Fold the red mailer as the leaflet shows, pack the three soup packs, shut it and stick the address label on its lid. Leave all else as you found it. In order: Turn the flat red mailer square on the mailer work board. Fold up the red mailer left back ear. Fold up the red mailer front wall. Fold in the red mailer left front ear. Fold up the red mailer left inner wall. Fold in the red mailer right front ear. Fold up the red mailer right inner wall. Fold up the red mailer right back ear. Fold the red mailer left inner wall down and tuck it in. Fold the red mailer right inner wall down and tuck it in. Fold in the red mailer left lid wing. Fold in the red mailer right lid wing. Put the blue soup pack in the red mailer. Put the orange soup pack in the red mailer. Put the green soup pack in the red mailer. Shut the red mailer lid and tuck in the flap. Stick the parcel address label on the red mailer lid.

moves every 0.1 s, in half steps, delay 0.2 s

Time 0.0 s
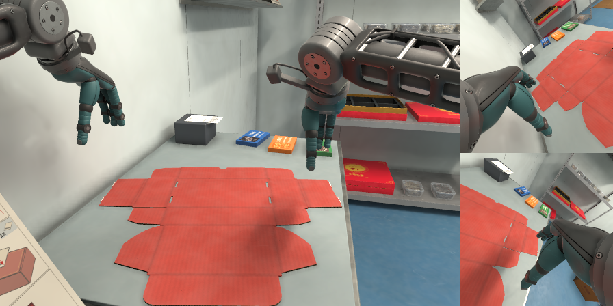C521 R539557404500600500524500597096t515488623i521606624m504606625r487607622e597513313 L442546403500600499476499403096t515512623i521394624m504394625r487393622e403511297

hold
Lm500502500
Li498500500m500519499r500511501
Li496500500m500544485r500542494
Li495500500m501555462r502563467
Lm502541456r503550448
Li498500500m502517469r503523456
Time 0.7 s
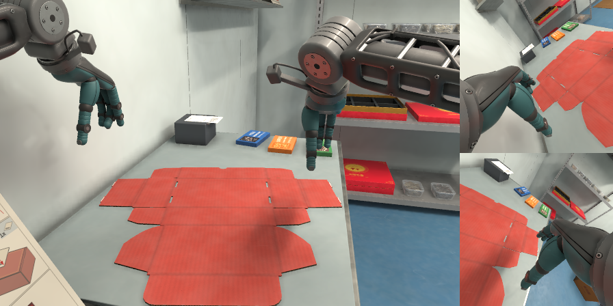C521 R539557404500600501524500597096t515488623i521606624m504606625r487607622e597513313 L442546403500600499476499403086t515512623i518395624m504428617r487423620e403511297

Lm501504488r501504479
Lm500501494r500500492
Lm500500496
Rm500498500
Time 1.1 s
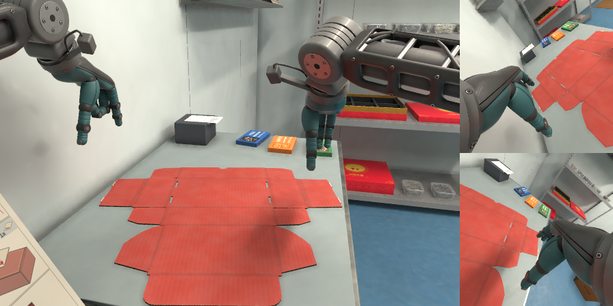C521 R539557404500600501524500597096t515488623i521606624m504606625r487607622e597513313 L442546403500600499476499403072t515512623i515395624m506456579r490461570e403511297

Ri498500500m500481499r500489501
Ri496500500m500456485r500458494
Ri495500500m502445462r502437467
Rm502459456r503450448
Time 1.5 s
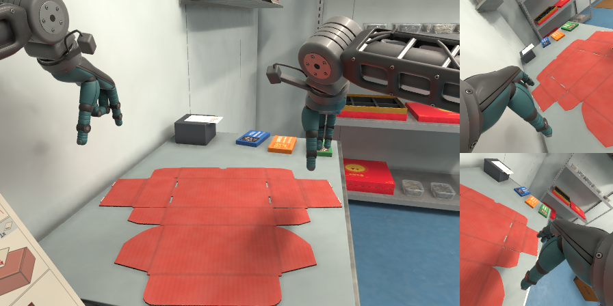C521 R540557404500600501524500597096t515488623i520606624m504594625r487599622e597513313 L442546403500600499476499403072t515512623i515394624m506456575r490460567e403511297

Ri498500500m502483469r502478458
Rr501496480
Rm500499494r500499493
Rm500500496r500500495
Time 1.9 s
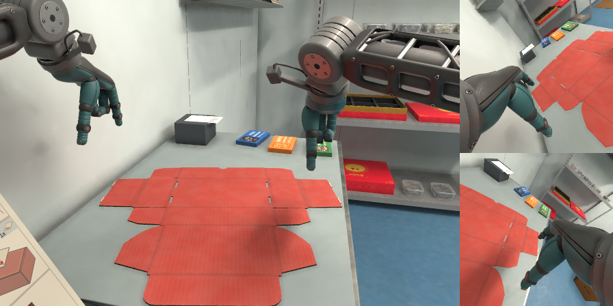C521 R540557404500600501524500597071t515488623i516605624m506544579r490540573e597513313 L442546403500600499476499403072t515512623i515394624m506456575r490460567e403511297

R500496500r500501496 L500496500
R500484500e500484500 L500484500e500484500
R500468500e500466500 L500468500e500466500
R500456500e500456500 L500456500e500456500
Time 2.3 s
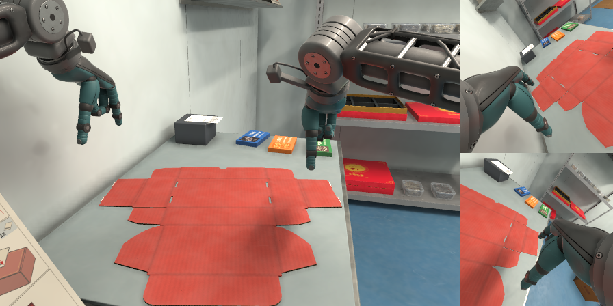C521 R539556404500600501524500597072t515488623i515605624m506544575r490540567e597513313 L442545403500600499476499403072t515512623i515394624m506456575r490460567e402511297

R500450500e502456501 L500450500e499458502
R500450500e502458501 L500450500e498458503
R502456501e500458500 L499456502e499458502
R500458500e500458500 L500458500e500458500
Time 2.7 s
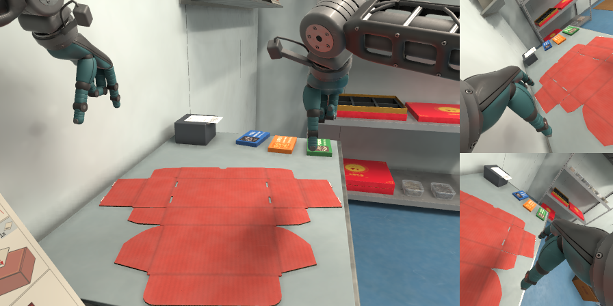C521 R539546404500600501524500597072t515488623i515605624m506544575r490540566e597504313 L442535403500600499476499403072t515512623i515394624m506456575r490460567e402503298

R500458500e500458500 L500458500e500458500
R500460500e500458500 L500460500e501458498
R500460500e498458499 L500460500e501458498
R500462500e498458499 L500462500e501458498
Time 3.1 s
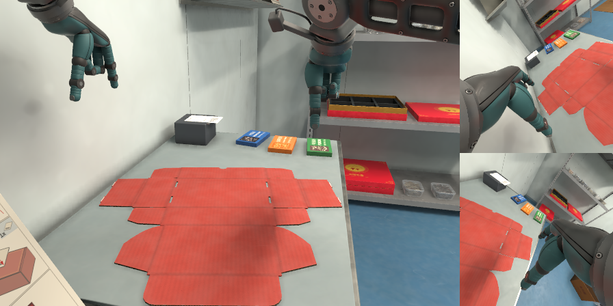C521 R540537404500600501524500597072t515488623i515605624m506544575r490540566e597495313 L441526403500600499476499403072t515512623i515394624m506456575r490460567e402494298

R500470500e498460499 L500472500e502460497
R500486500e498476499 L500486500e502476497
hold
hold
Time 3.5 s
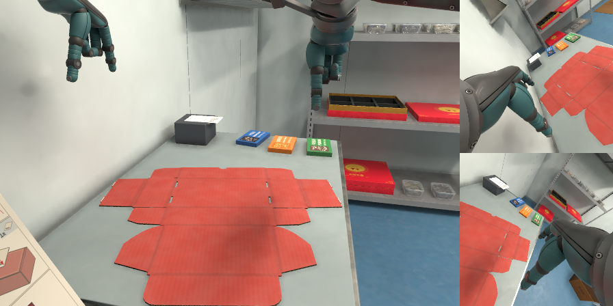C521 R540530404500600501524500597072t515488623i515605624m506544575r490540566e597486313 L441519403500600499476500403072t515512623i515394624m506456575r490460567e402485297

hold
hold
R494508471500488500500t500503501i500497501 L527516490501510498500t500497501i500503501
R487518436500476500500t500512501i500489501 L555534479504520498500t500488501i500511501
R483530404500464500500i500489501 L580552468504528498500i500511501
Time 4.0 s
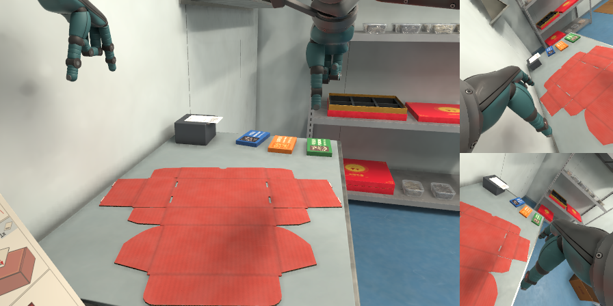C521 R540530404500600500524500597072t515488623i515606624m506544575r490540566e597486313 L441519403500600499476499403072t515512623i515394624m506456575r490460567e403484297

R476534388500454500500t500511500i500487497e557478436 L593560465504534498500t500489500i500513497
R475538378500450500500t500509495i500487488e559470437 L603566464505538496500t500491495i500513488
R476538373499450502500t500511489i500486483e552468440 L603566464505540496500t500489489i500514483
R474538372497450501500t501512483i501490486e545466445 L600564465505538496500t501488483i501510486
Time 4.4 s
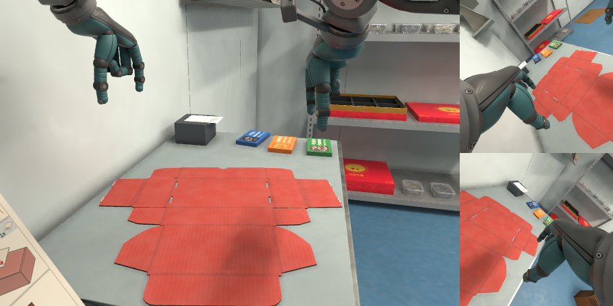C521 R535536386500600501499499600053t515500624i516592625m506544575r490540566e606483301 L457528398502600502457502410053t515500624i515408625m506456575r490460567e404484296

R473538374497450501500t500508488i500497494e539468454 L602564463506538494500t500492488i500503494
R473538374499450502500t500505493i500499499e533470461 L603566464506538494500t500495493i500501499
R476538373499450502500t499504499i500496499m500500499r500500499e528472465 L600566465505538496500t499496499i500504499m500500499r500500499
R475538375500450500500t500502499i500499500r500500499e522476471 L600562465505538496500t500498499i500501500
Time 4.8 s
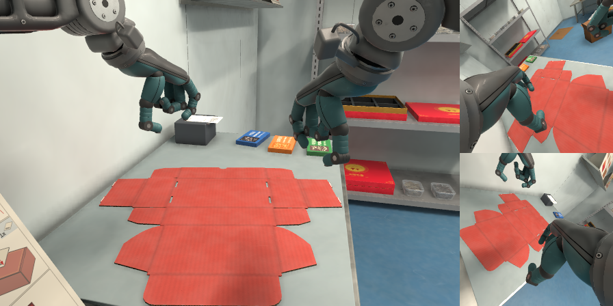C521 R530544359500600500462500593031t516515609i516577608m506544575r490540566e615476289 L480543390506600504433507426031t516485609i516423608m506456575r490460567e406486299

R475538375500450500500r500499500 L595560466505536496500t500496499i500504499m500500499
R475538378497452501500r500500501 L576550474503530495500t501500499i500498500
R477534386497454501500i500501500m500500501 L555536482502520497500
R480526409500462500500 L528518491501510498500m500500501
